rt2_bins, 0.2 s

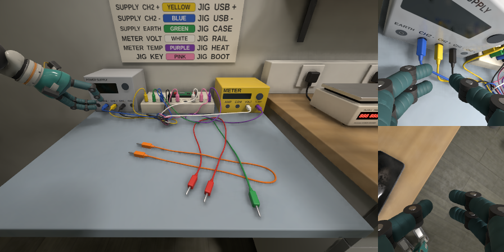R 451 -421 229, 14 -31 -94, -51 -84 20, 19, tips 0 -19 146, 12 18 147, -12 17 147. L 495 514 76, 71 -19 -68, 32 -78 55, 19, tips 0 18 145, 12 -18 147, -12 -18 147. Base. Head 24 31. Camera 191 36 263, 78 35 -52, 41 -91 0

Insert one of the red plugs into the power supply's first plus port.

0 128 128 128 128 128 128 216 128 128 128 128 128 128 128 128 128 124 113 129 115 149 144 217 128 128 128 128 128 128 128 128 128 128 128 128 128 128
